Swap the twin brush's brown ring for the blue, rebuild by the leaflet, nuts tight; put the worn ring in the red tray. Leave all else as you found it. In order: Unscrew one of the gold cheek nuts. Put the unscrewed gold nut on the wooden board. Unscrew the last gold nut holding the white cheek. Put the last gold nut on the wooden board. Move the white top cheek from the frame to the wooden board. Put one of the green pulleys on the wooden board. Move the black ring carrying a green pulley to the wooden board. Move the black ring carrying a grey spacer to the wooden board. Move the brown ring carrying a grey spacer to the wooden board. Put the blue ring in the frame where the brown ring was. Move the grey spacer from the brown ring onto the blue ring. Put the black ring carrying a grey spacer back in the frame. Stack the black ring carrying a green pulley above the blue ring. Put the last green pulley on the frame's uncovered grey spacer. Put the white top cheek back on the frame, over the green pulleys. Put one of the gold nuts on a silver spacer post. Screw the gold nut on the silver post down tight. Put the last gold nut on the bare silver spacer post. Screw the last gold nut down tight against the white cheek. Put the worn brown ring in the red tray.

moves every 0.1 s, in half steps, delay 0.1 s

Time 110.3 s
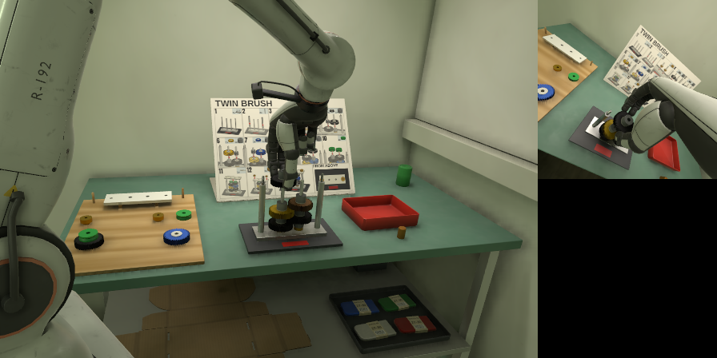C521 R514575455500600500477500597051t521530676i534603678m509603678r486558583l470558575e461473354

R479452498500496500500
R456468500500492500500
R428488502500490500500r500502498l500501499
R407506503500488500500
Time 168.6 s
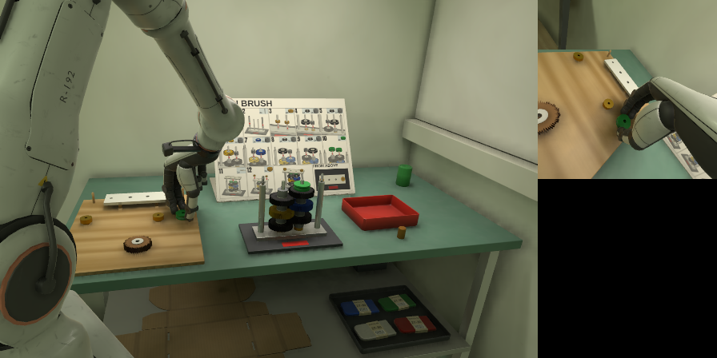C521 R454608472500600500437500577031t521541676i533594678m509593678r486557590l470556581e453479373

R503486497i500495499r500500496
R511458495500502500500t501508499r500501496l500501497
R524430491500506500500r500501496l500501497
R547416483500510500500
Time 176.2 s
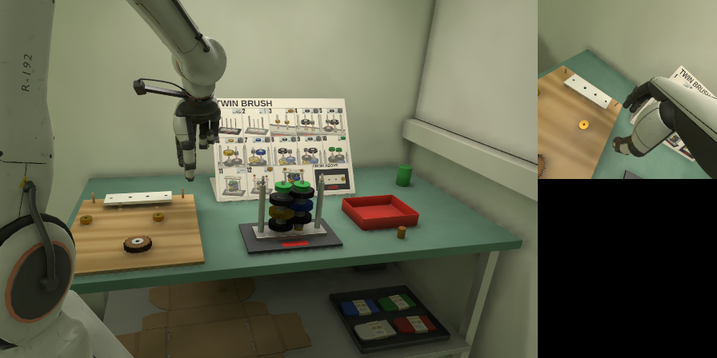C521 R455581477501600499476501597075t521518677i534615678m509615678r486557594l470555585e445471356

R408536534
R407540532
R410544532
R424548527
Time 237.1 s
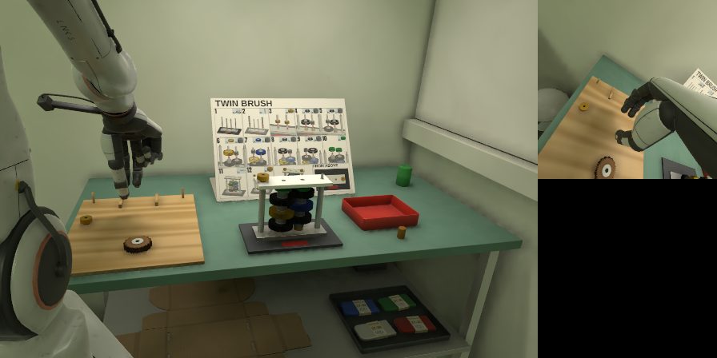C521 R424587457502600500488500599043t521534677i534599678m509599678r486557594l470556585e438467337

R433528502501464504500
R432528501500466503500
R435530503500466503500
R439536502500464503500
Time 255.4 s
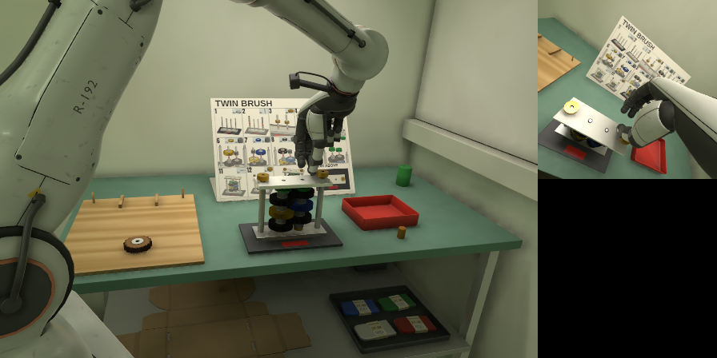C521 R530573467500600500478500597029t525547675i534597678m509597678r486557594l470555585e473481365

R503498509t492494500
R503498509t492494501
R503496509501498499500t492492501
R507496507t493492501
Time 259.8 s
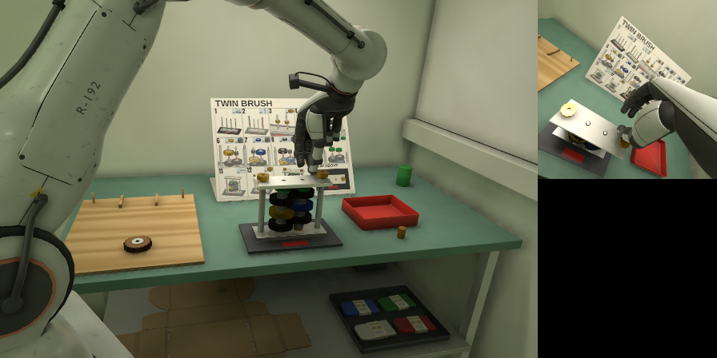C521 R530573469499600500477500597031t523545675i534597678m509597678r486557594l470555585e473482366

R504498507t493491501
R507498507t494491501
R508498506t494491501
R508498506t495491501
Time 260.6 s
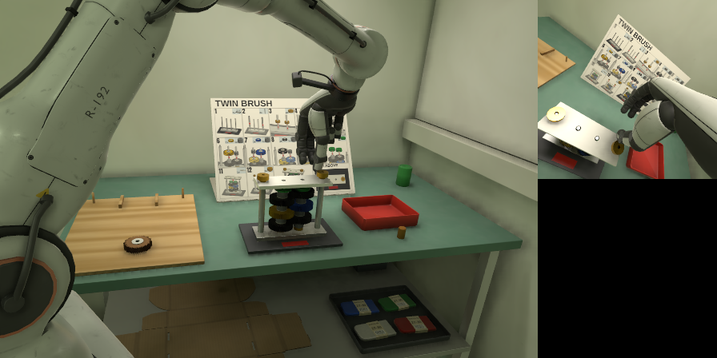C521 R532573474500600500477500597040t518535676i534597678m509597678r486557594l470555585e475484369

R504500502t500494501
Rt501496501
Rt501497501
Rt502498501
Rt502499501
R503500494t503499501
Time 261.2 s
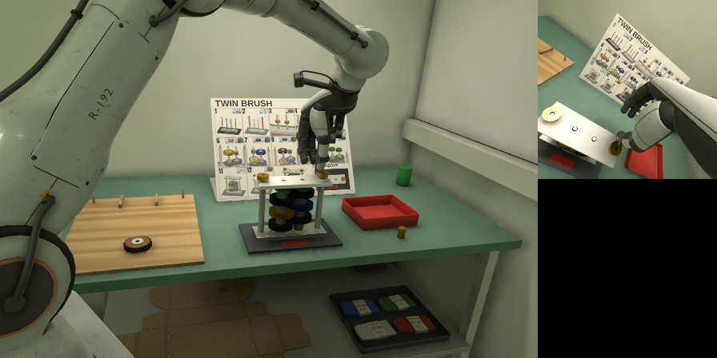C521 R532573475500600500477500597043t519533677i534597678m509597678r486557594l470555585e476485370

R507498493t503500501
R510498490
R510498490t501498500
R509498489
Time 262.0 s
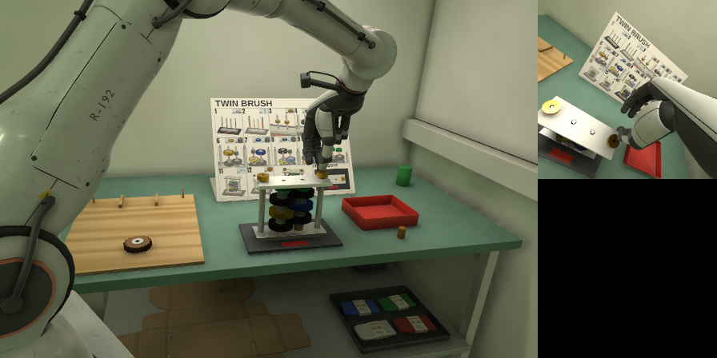C521 R535573473500600500477500597034t523542676i534597678m509597678r486557594l470555585e477486370

R508500482t497487502
R505498482t499485502
R501500483t502485502
R501502483t504486502
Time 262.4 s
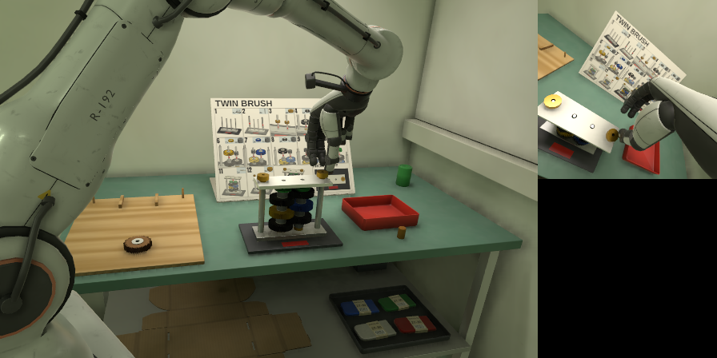C521 R538573471500600501477500597038t516538676i534597678m509597678r486557594l470555585e478485369

R499500484t507490502
R496500484t508495501
R496498487t507501500
R495498489t506505500
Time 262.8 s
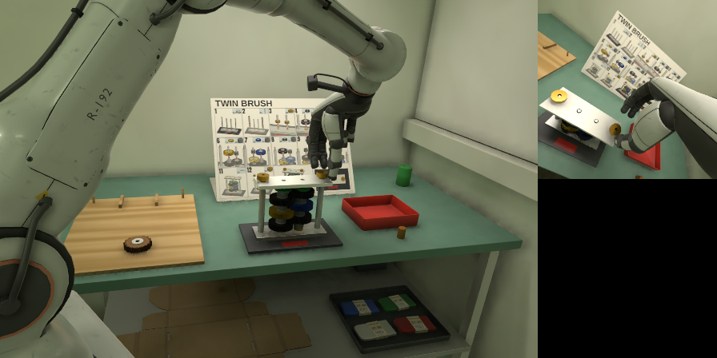C521 R538573467500600500477500597051t520524678i534597678m509597678r486557594l470555585e478485367

R495496489t505507499
R492496488t504509499
R489498491t503510499
R488498493t502510499
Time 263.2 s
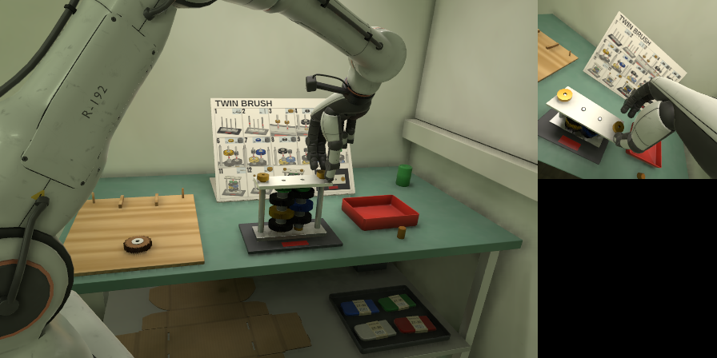C521 R537573465500600500477500597047t523528677i534597678m509597678r486557594l470555585e476483366

R486496494t502510499
R486496497t502510499
R484496501t502511498
R483498502t502511498
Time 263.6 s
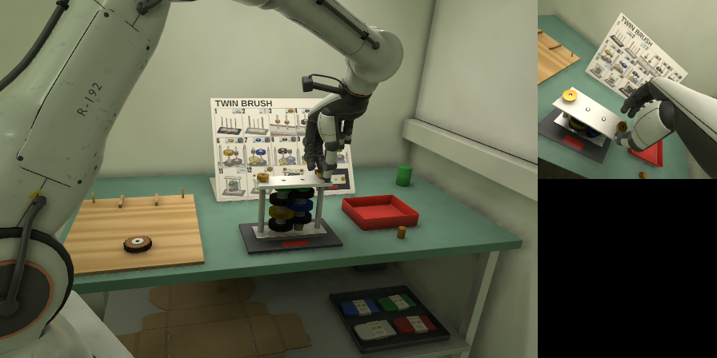C521 R535573464500600500477500597045t522531677i534597678m509597678r486557594l470555585e475482364

R483498505t502512498
R484496507t501513498
R487496509t500513498
R490496512t498513498
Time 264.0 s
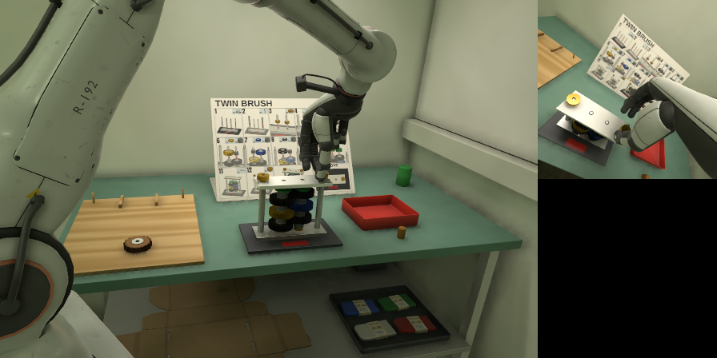C521 R532573464500600500477500597043t525533677i534597678m509597678r486557594l470555585e473481364

R491496514t497513497
R493496512t495512497
R497496511t493509498
R500496511t493504499
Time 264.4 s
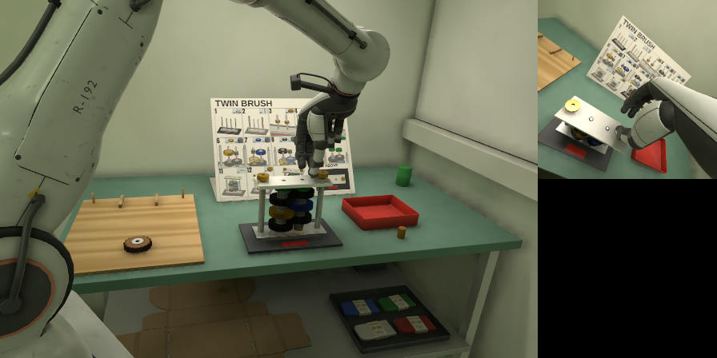C521 R530573467500600500477500597032t526544675i534597678m509597678r486557594l470555585e473481365

R501496510t493498500
R501496510t492497500
R501496510t492495501
R504496510t492494501
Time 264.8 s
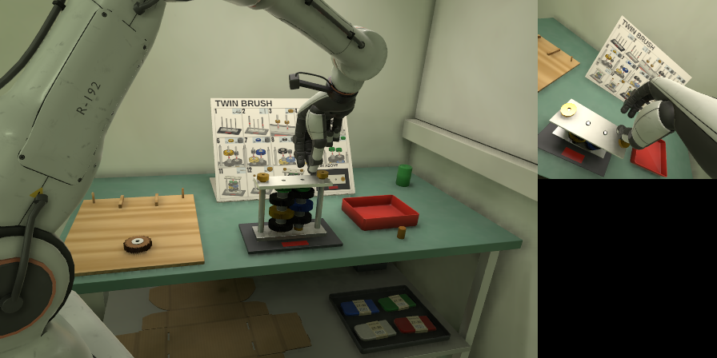C521 R530573469499600500477500597031t523544675i534597678m509597678r486557594l470555585e473482366

R507496507t493493501
R508496506t494492501
R511496506t495491501
R510498505t496490501
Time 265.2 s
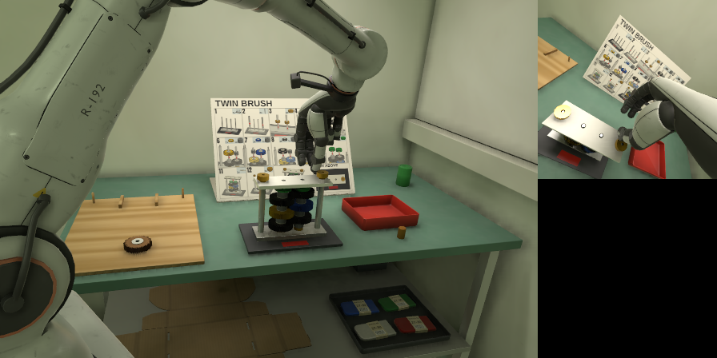C521 R531573472499600500477500597034t519542675i534597678m509597678r486557594l470555585e474483368

R510500505t497490501
R510500505t497489502
R511500500t498490502
R511500495t498490502
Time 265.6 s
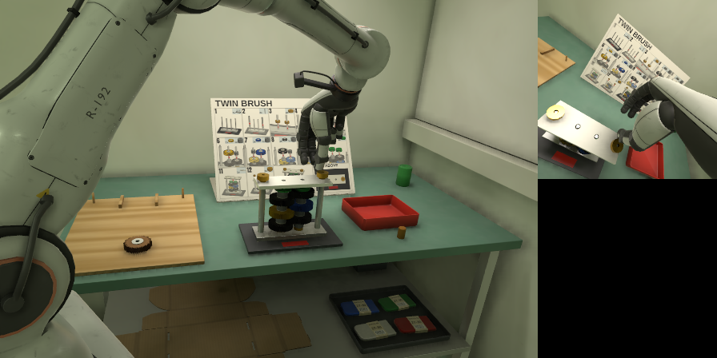C521 R532573474500600500477500597038t519538676i534597678m509597678r486557594l470555585e476485369

R513500491t499491501
R515500489t499489501
R516500488
R516500488t498486501
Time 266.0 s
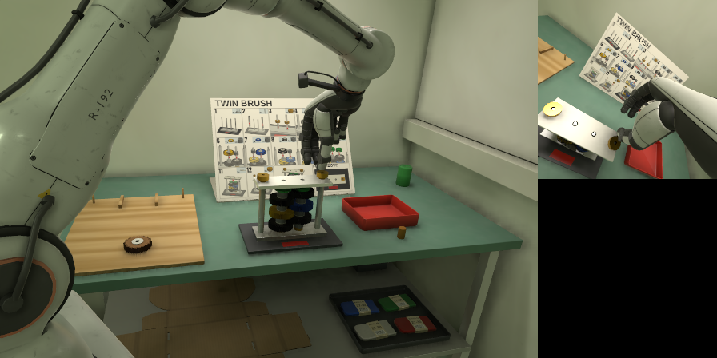C521 R534573473500600500477500597035t521540676i534597678m509597678r486557594l470555585e477485369

R515500486t499485502
R509500483t501484502
R503500483
R499502484t505490502
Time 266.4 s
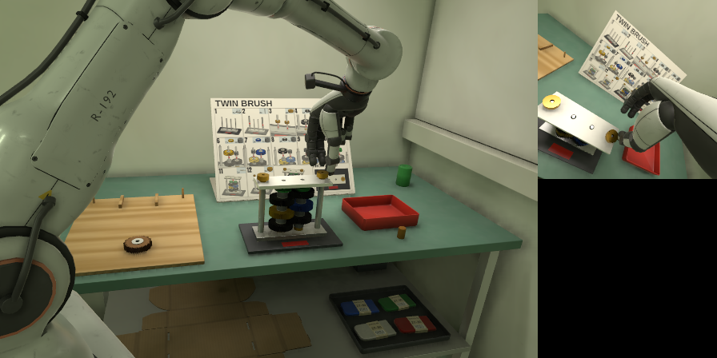C521 R537573471500600500477500597043t516532677i534597678m509597678r486557594l470555585e478486369

R499500484t507494501
R499498487t509499501
R498498489t508504500
R496498487t507506500
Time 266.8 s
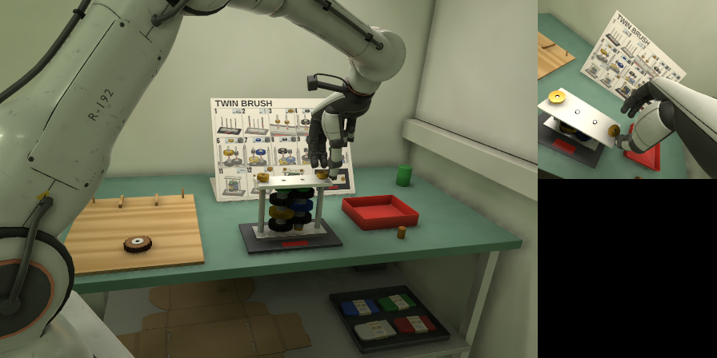C521 R538573468500600500476500597052t519524678i534597678m509597678r486557594l470555585e478485368

R493498487t507509499
R493496487t506510499
R492498488t506511499
R489498491t505511499
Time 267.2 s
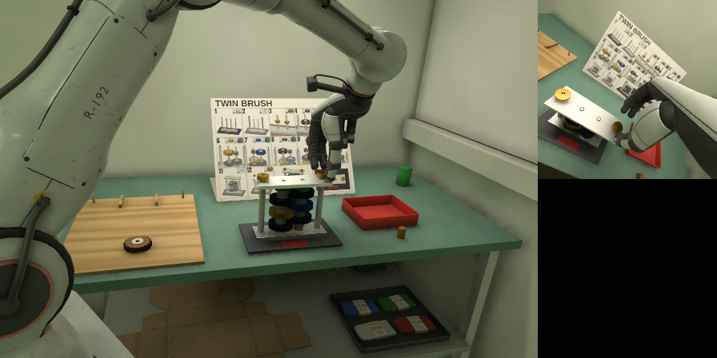C521 R538573466500600500477500597047t521529678i534597678m509597678r486557594l470555585e477484366

R486496494t505511498
R485496495t505511498
R483498497t504511498
R482496501t504511498
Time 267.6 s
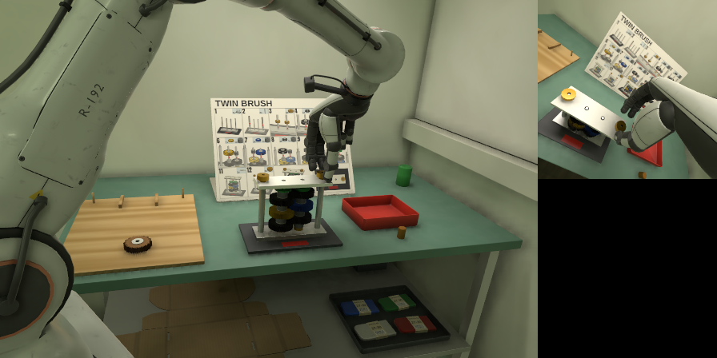C521 R536573464500600500477500597044t522532677i534597678m509597678r486557594l470555585e476482365

R483496505t503512498
R484496507t502513498
R486496505
R487496507t499514497
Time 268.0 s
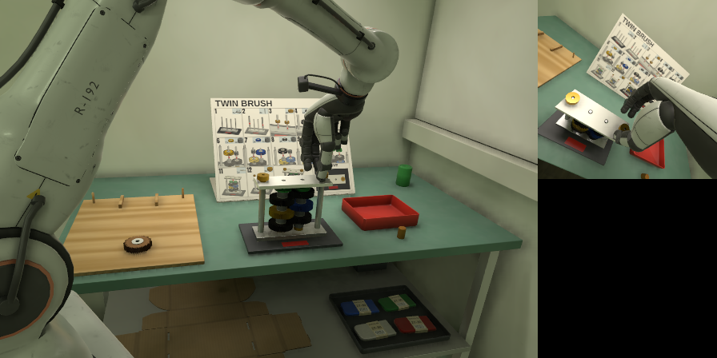C521 R533574464500600500477500597043t526533677i534597678m509597678r486557594l470555585e474481364

R488496511t497513497
R491496514t496512497
R493496512t494510498
R497496511t492506499
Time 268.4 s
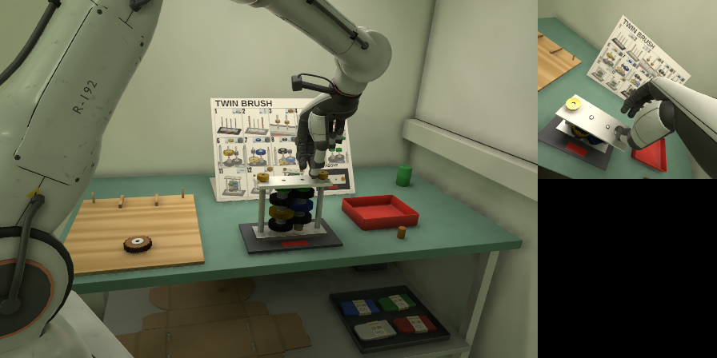C521 R530573466499600500477500597033t528543675i534597678m509597678r486557594l470555585e473481364

R500496508t492500500
R501498510t493496501
R501498510t492494501
R501498510t492494501
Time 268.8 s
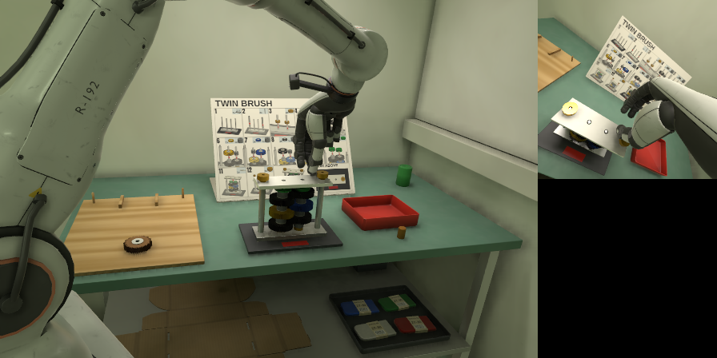C521 R530573469499600500477500597031t524545675i534597678m509597678r486557594l470555585e473482366

R503496509t492493501
R505496509t492492501
R508498509t492492501
R510498507t493491501
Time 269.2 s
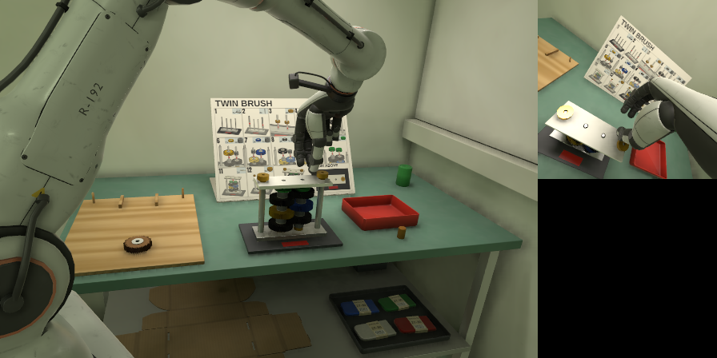C521 R530573471499600500477500597035t521541676i534597678m509597678r486557594l470555585e474483367

R508496506t495491501
R508498506t496491501
R508498506t497491501
R507500507
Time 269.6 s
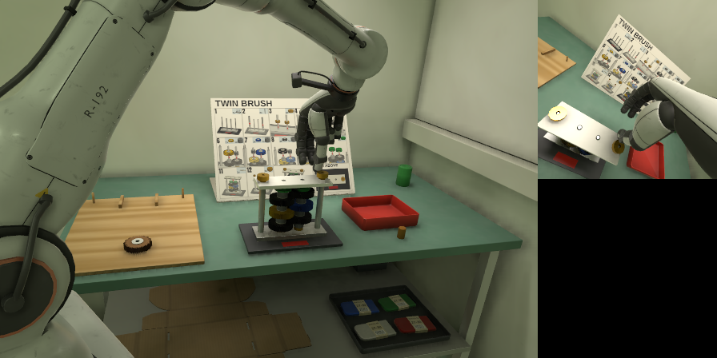C521 R531573473500600500477500597038t517537676i534597678m509597678r486557594l470555585e475484369

R505500506t500493500
R504500502t501494500
R501498499t502496500
hold
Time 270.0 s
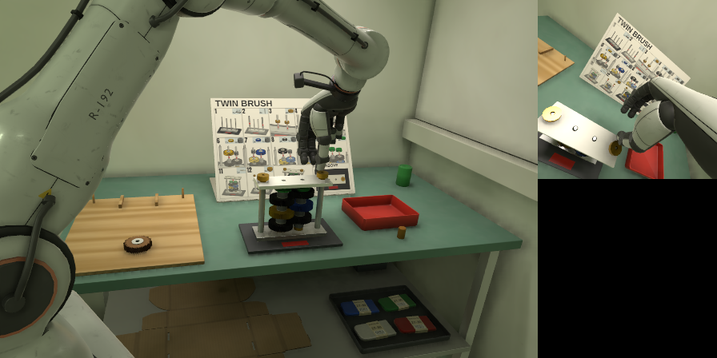C521 R532573475500600500477500597043t518533676i534597678m509597678r486557594l470555585e476485370

Rt502498501
Rt503498501
R503498494t503499501
R507498493t503499500
R510498490t502499500
R510498490
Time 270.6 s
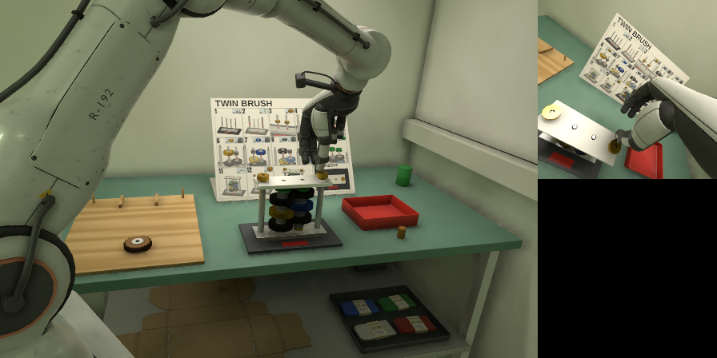C521 R533573474500600500477500597040t522536677i534597678m509597678r486557594l470555585e476486370

R512498489
R510500488
R510500488t498493501
R510500488t497491502
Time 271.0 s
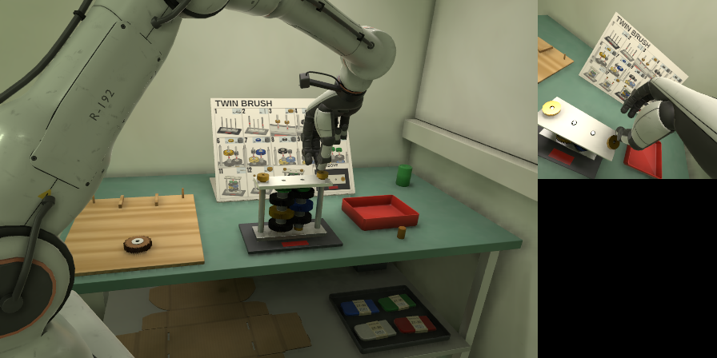C521 R535573473500600500477500597035t524541675i534597678m509597678r486557594l470555585e477486370

R512500486t496489502
R511500482t495486502
R509500480t494483503
R506500480t496481503
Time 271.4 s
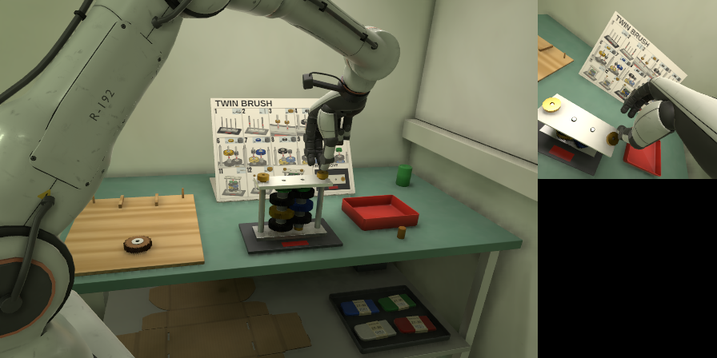C521 R536573472500600501477499597031t522544675i534597678m509597678r486557594l470555585e477486369

R505500482t499481503
R499502482t504485502
R496500484t506494501
R496498487t505500500
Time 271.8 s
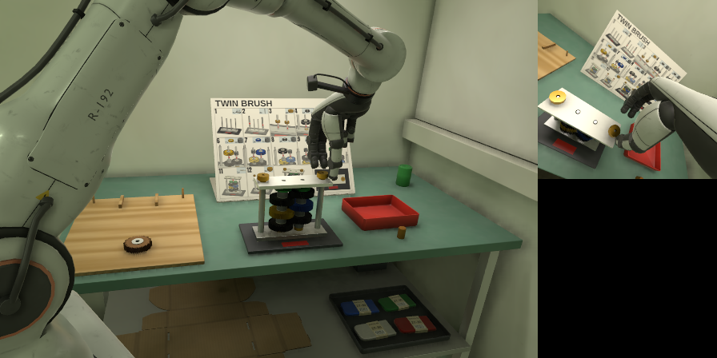C521 R538573468500600500477500597052t517524678i534597678m509597678r486557594l470555585e478485368

R498498489t505505499
R496498487t504507499
R492498488t503508499
R489498491t503509499
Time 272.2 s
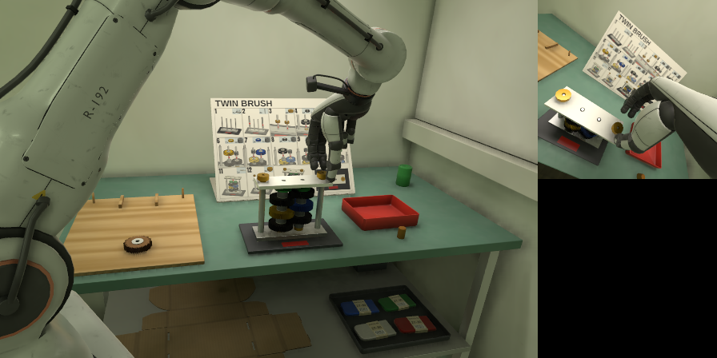C521 R537573466500600500477500597049t521526677i534597678m509597678r486557594l470555585e477484366

R489498494t503510499
R489498494t503511499
R486496497t503511499
R484496501t503511498
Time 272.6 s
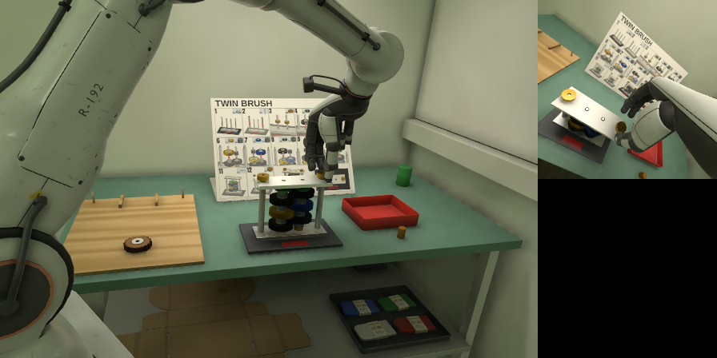C521 R536574464500600500477500597046t521530677i534597678m509597678r486557594l470555585e475482365

R484498504t503512498
R484498504t502513498
R484496507t502514498
R487496509t501515498
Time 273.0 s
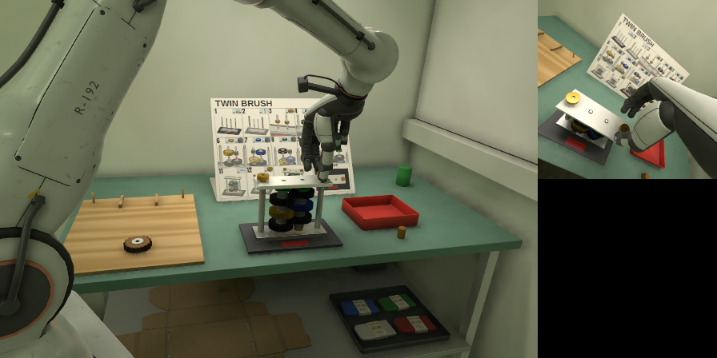C521 R533574464500600500477500597044t523531677i534597678m509597678r486557594l470555585e474481364

R490496512t500515497
R491496514t498515497
R494496514t495513497
R497498511t493506498
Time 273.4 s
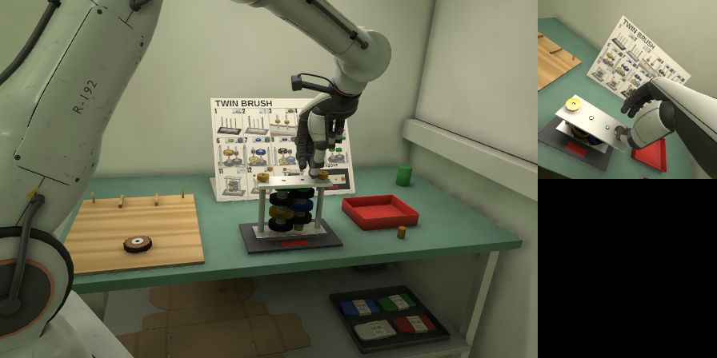C521 R530573466499600500477500597032t527544675i534597678m509597678r486557594l470555585e473481365

R500498508t493500500
R501498510t494497501
R501496510t494494501
R501496510t494492501
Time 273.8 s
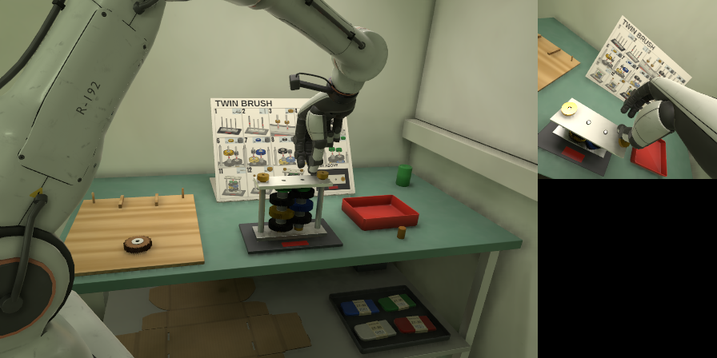C521 R530574469500600500477500597029t523546675i534597678m509597678r486557594l470555585e473482366

R503498509t495491502
R505498506t496491502
R508498506t496491502
R511498506t497490501
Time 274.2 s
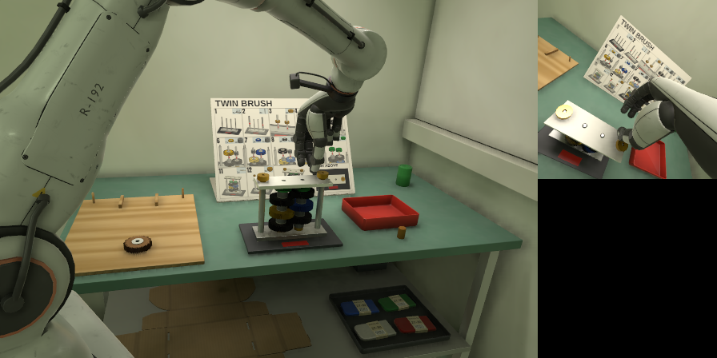C521 R530573471499600500477500597034t520541676i534597678m509597678r486557594l470555585e474483367

R511498506t497490501
R510500505t497490501
R510502502
R513500499t498491501
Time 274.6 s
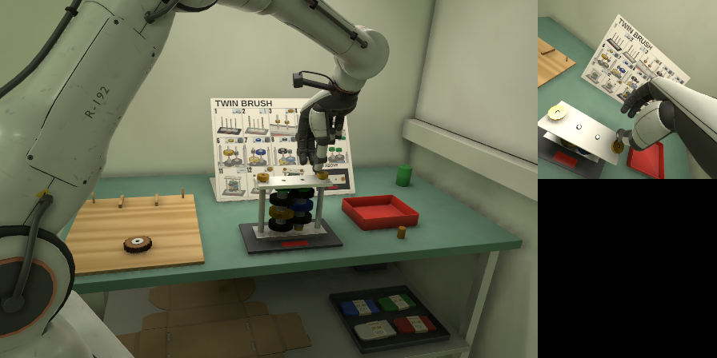C521 R532573473500600500477500597038t520537676i534597678m509597678r486557594l470555585e475484369

R514500495
R513500491
R515500489
R516502488t497489501
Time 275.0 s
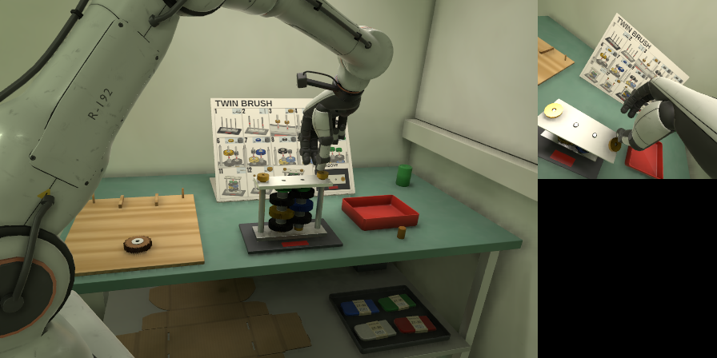C521 R534573473499600500477500597037t522539676i534597678m509597678r486557594l470555585e476485369

R516502488
R517500486t496486502
R515500484t495484502
R509500480t497483502
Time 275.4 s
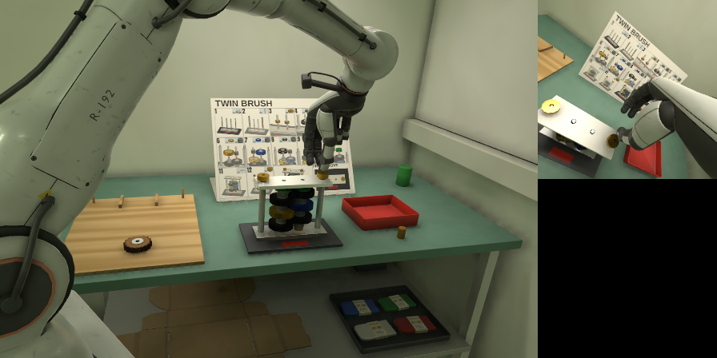C521 R536573472500600501477499597036t519540676i534597678m509597678r486557594l470555585e477486369

R502500482t502485502
R501502483t505489501
R500500486t507496501
R499498487t507502500
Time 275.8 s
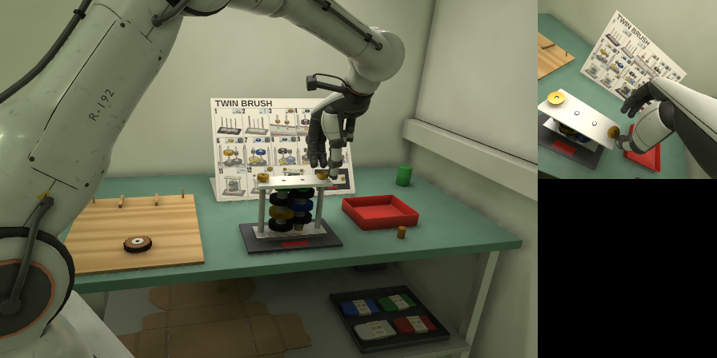C521 R538573469500600500477500597053t516523677i534597678m509597678r486557594l470555585e478485368

R496498487t506506500
R496498487t506508500
R495498489t505510500
R495498489t505511499
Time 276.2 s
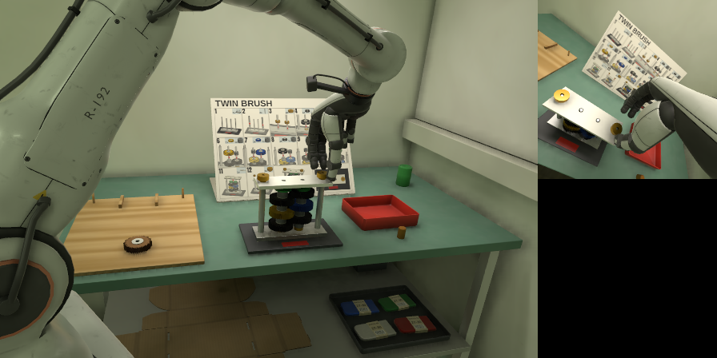C521 R538573466500600501477500597050t520526678i534597678m509597678r486557594l470555585e477484366

R498498489t505511499
R500498489t505511499
R500498489t505510499
R499496490t504508499
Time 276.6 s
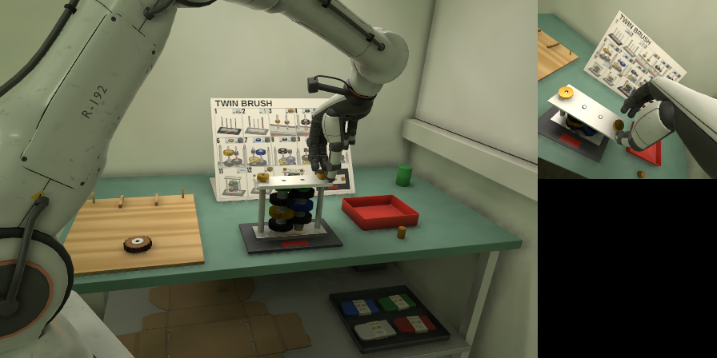C521 R538574464500600500477500597042t521534677i534597678m509597678r486557594l470555585e477483365

R499496490t504507499
R500498489
R502498490t501504499
R502498496t500502499
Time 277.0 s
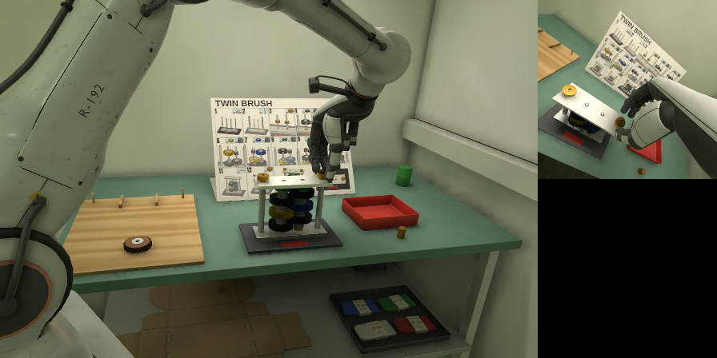C521 R538573462500600500477500597036t525540677i534597678m509597678r486557594l470555585e476483364

Rt499500499
Rt499499500
Rt498498500
R497498497500496500500t498498501
R495498491500476500500t498504499i499497499m500496499r500500499l500500499
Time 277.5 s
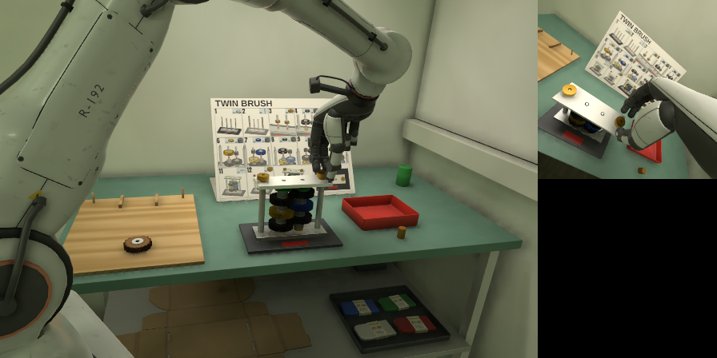C521 R538573462500600500476500597037t523539676i534597678m509597678r486557594l470555585e476483364

R492498488500456500500t500514497i499492499m500492498r500500496l500500496
R492498488500448500500t499503500i500498500m500498500r499500500l500500499
R490500493499454501500t500508499i500496500m500496499r500501498l500500498
R493500496499472501500t499490502i500504501m500504501r500500503l500500503
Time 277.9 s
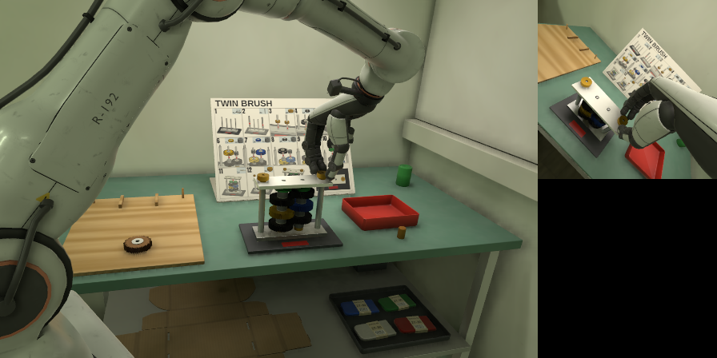C521 R537573460501600501448500585026t522545675i533592677m509592677r486557592l470555582e481486367

R497500497499490501500t500492502
R497498497t500490501
Rt500497500
Rt500506500i500496500m500497501l501500500
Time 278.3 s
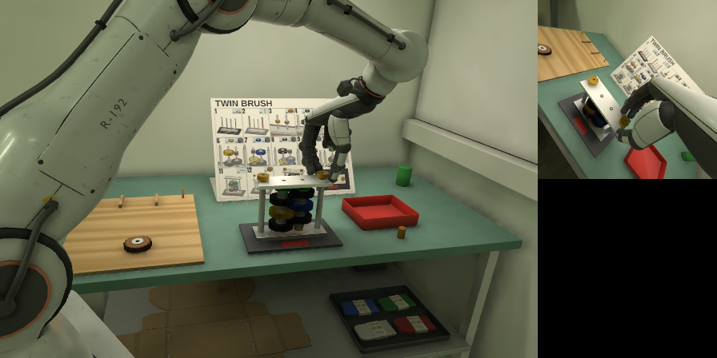C521 R536573460500600500441500580037t521537677i533595678m509595678r486557594l469555585e483489369

Rt500513500i500490500m500491500
R499500499t500513500i500487500m500488500
Rt500504499i500497499m500497499r500500499
Rt501512495i499495497m499495497r500501497l500500497
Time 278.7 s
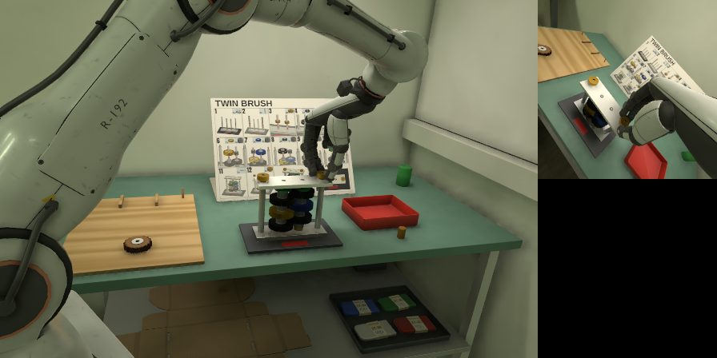C521 R536574460500600500441500581019t521546677i534586679m509587678r486557594l470555585e483489369

Rt502524491i498491496m499491495r500500496l501500496
Rt503529489i498487495m499487494r500500496
R499496499500506500500i498488496r500500496l501501496
R499496499500530500500i498487496r500500496
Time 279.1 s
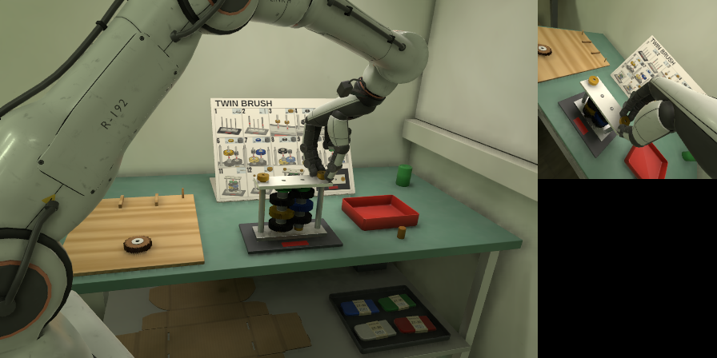C521 R536574460500600500441500581016t522548675i533586677m508587677r486557590l470556581e483489369

R499496499500554500500m500488495r500501496l501501497
R497496500501566499500r500501496l500501497
R497496500501568499500
R499496499501566499500i498489496r499501496l500501497
